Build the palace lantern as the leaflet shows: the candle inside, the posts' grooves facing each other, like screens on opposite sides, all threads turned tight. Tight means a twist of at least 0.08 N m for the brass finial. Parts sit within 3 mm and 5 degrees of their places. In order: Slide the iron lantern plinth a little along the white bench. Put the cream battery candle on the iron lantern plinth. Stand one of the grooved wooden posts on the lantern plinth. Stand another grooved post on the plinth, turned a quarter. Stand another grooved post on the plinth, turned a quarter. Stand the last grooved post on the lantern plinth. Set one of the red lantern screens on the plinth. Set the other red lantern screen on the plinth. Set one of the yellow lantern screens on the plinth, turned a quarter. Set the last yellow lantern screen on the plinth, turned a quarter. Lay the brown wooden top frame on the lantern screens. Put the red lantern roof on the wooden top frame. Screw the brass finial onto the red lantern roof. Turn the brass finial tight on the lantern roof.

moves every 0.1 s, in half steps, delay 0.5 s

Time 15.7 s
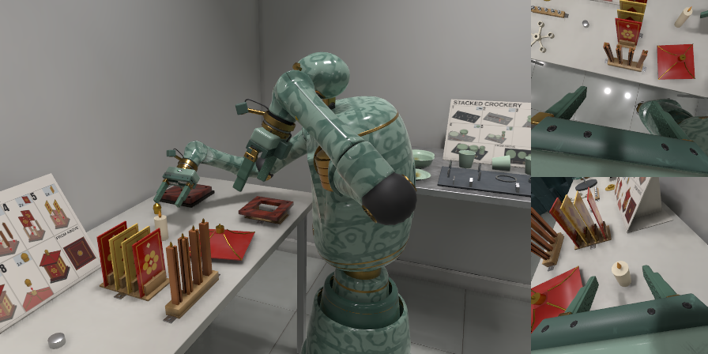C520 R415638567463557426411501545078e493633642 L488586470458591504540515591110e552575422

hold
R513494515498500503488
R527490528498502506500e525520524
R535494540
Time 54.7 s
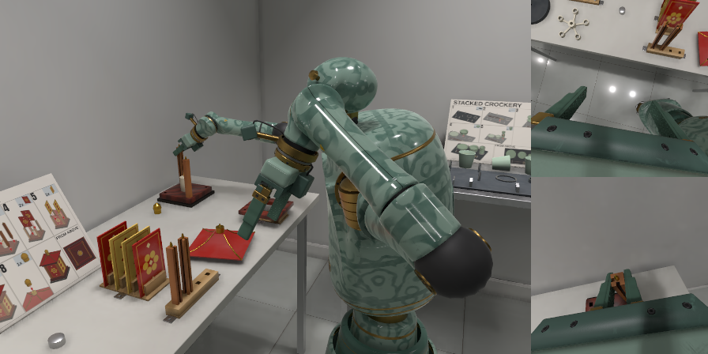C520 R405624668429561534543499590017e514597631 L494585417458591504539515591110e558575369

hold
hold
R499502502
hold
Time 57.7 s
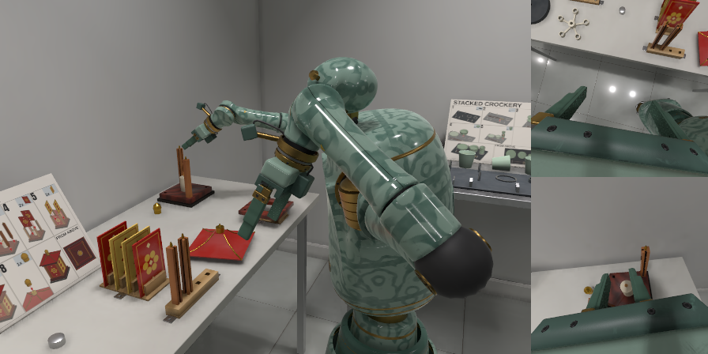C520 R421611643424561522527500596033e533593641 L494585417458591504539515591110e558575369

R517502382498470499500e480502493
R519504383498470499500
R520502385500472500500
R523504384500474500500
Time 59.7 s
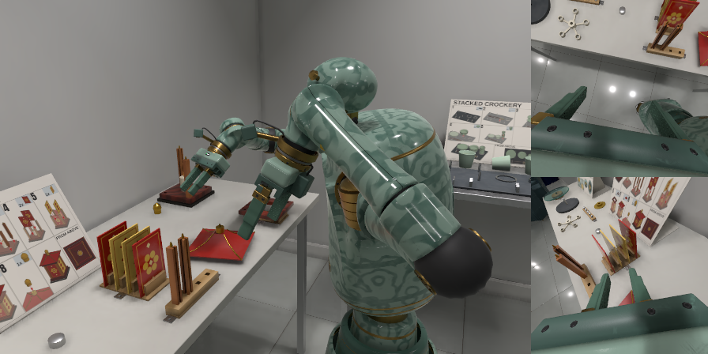C520 R442611524442562447433500574033e499599617 L494585417458591503539515591110e558575369

R513530404497476500500
R504548425499484502500
R495560451
R489562469
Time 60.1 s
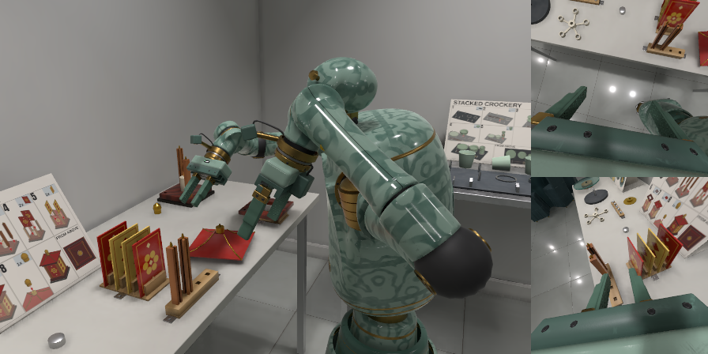C520 R447610503453562438420500560033e489599602 L494585417458591503539515591110e558575369

R485552473
R487540475
R490526477
R493516487
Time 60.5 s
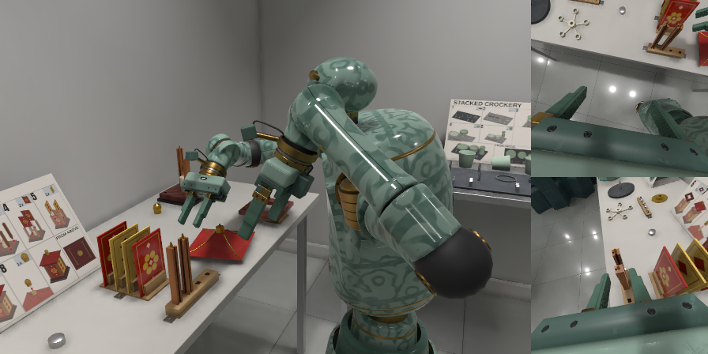C520 R450617480466562429410500543033e484603587 L494586417458591503539515591110e558575369

R496506495
hold
hold
R501490506498498499500
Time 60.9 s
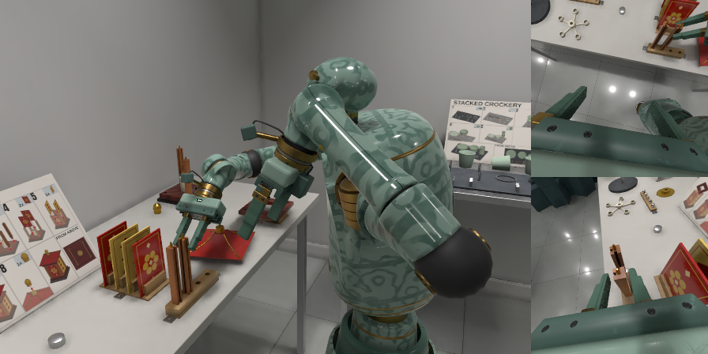C520 R448627475467562429410500543033e484609581 L494585417458591504539515591110e558575369

R500484510
R501486508
hold
hold
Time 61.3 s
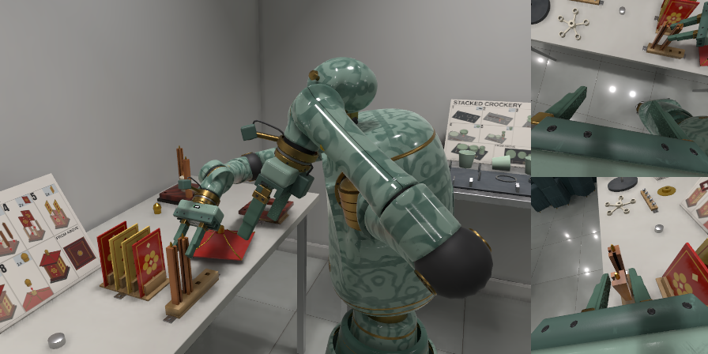C520 R446630472466562429410500543033e484610579 L494585417458591504539515591110e558575369

R500498500
R500498500500500500467
hold
R502500501
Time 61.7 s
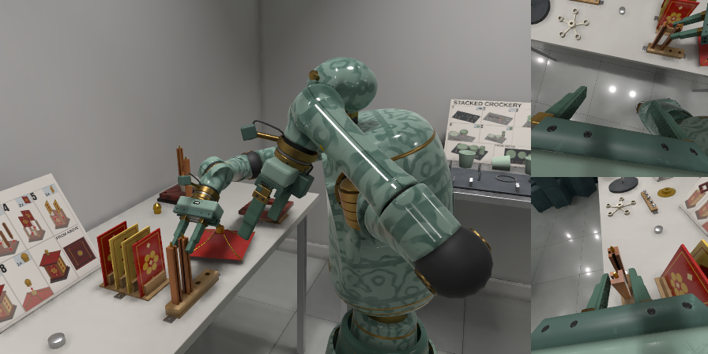C520 R447628473467562428409501542033e484609580 L494585417458590504539515591110e558575369

hold
hold
hold
hold
hold
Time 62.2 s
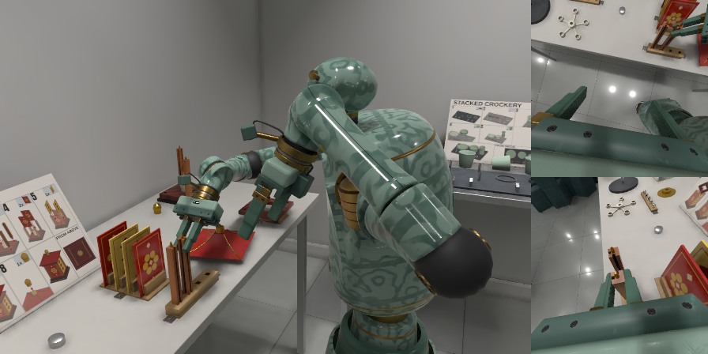C520 R446627473467562429409501542017e484609580 L494585417458590504539515591110e558575369

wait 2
R502482501
R500460503
R499436512500502500500
R499430527500506500500
R497442560500516500500
R492460592500524500500
R492478612500528500500
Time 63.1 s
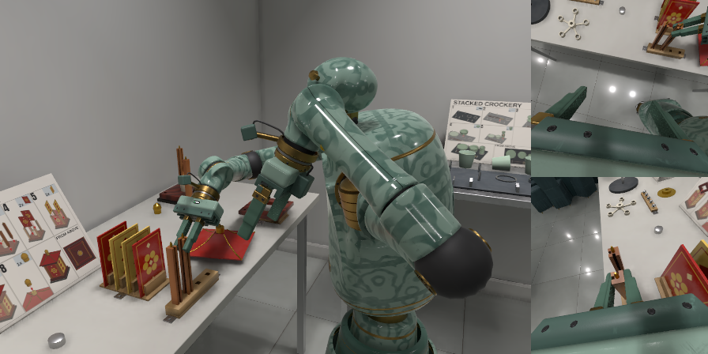C520 R446627473467562428409501542017e484609581 L494586417458591504539515591110e558575369

R491490617500530500500
R490500618502532501500
R492504620502532501500
R492506620500532500500
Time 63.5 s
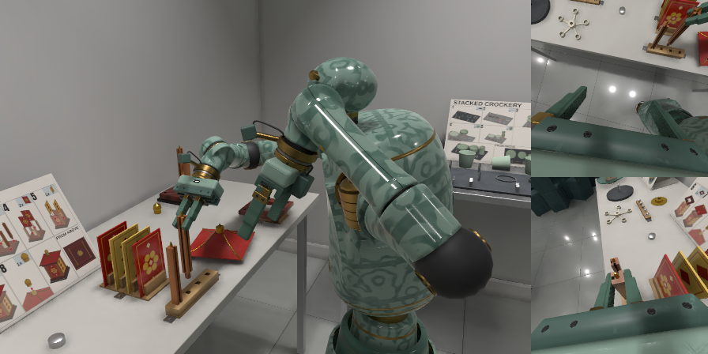C520 R446614480463562430412501547017e483601585 L494586417458591504539515591110e558575369

R492506620500530500500
R493506621501530498500
R493504621501532498500e562488570
R494502619501532498500e565486567
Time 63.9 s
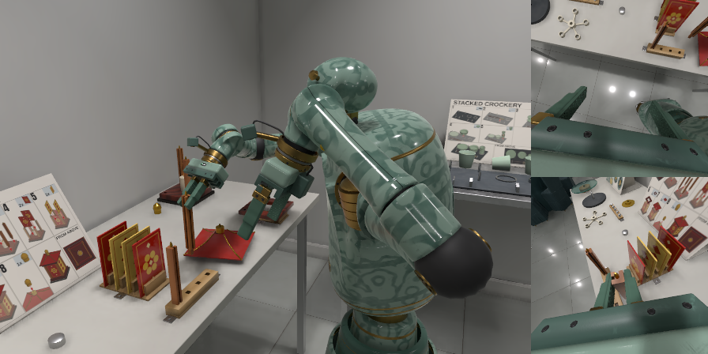C520 R444611503449561440424500565017e490600603 L494585417458590504539515591110e558575369

R494502619500530500500e568488559
R496504620500530500500e571490555
R495504622502530501500e572488548
R494502619503530500500e570486544
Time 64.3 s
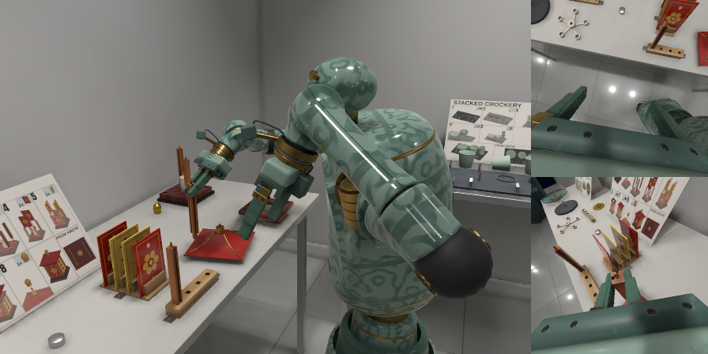C520 R443612528437561452439500580017e501600619 L494585417458590504539515591110e558575369

R494502619501532498500
R493502621500532500500
R493502621500530500500
R496506620500530500500
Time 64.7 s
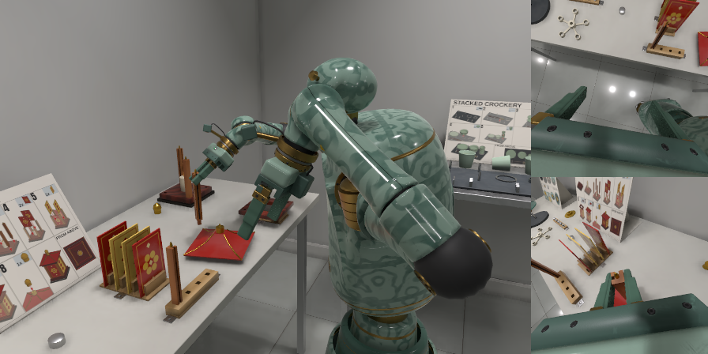C520 R442613549429562465456501590017e515597632 L494585417458590504539515591110e558575369

R494506619502530501500
R494506619502530501500
R493508618500530500500
R494508619500532500500
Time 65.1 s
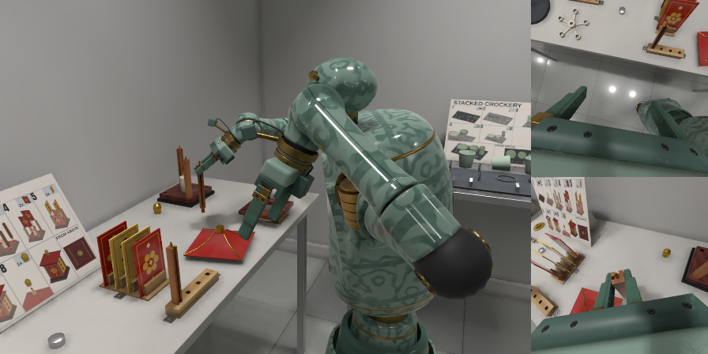C520 R441613578423562484479500598017e530595640 L494585417458590504539515591110e558575369

R494508619502532501500
R494506619502530501500
R496506618502530501500
R496504610500528500500
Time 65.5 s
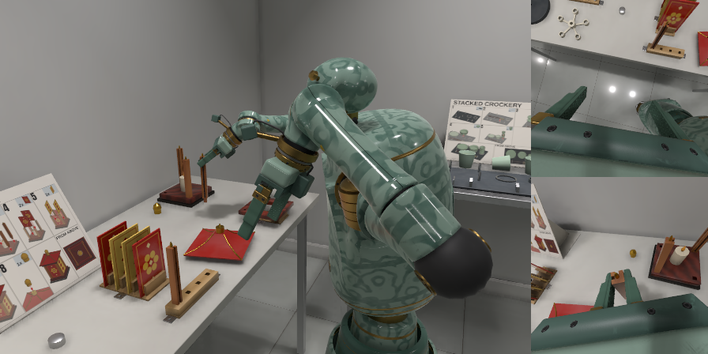C520 R439615603421562500500500600017e542592643 L494585417458590504539515591110e558575369

R497502599500526500500
R499500577500522500500
R500500556502516501500
R500498533
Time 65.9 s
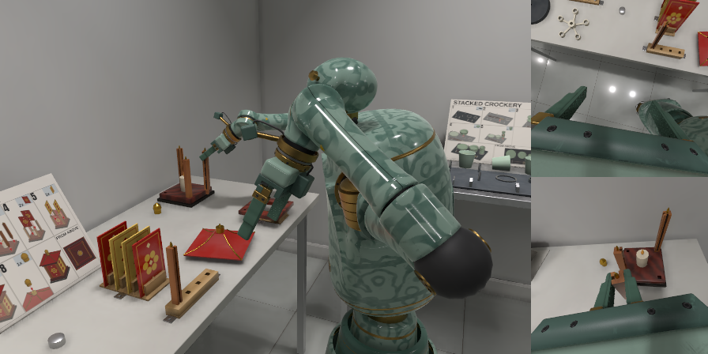C520 R438617628423561517522500598017e547590644 L494585417458590504539515591110e558575369

R501498516500504500500
R499498504
hold
hold
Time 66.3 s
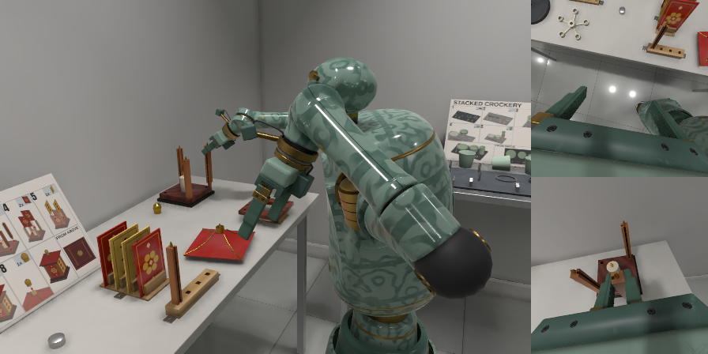C520 R438617648428561531539500592017e548590645 L494585417458590504539515591110e558575369

hold
hold
hold
hold
